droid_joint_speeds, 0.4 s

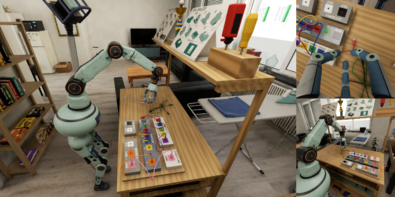R joints -4 42 79 -15 74 -67, 513 -20 993, -31 -26 -92, 16 93 -32, 30, tips 0 -23 147, 20 11 147, -20 12 147. Torso joints 316. Base. Camera 358 -978 1580, 13 86 -50, 99 -15 0

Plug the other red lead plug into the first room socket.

[0.04, 0.50, -0.68, 0.18, 0.60, -1.17, 0.79, 0.000, 0.000, 0.000, 0.000, 0.000, 0.000, 0.000, 0.000, 0.000, 0.000, 0.000, 0.000, 0.000]
